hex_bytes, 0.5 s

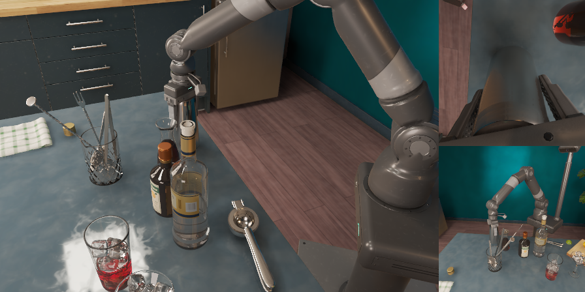R -90 587 961, 0 100 0, -64 0 -77, 76. Camera 689, 1 58 81, 100 -2 0

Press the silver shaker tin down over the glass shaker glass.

87D7EC2E080980D674720
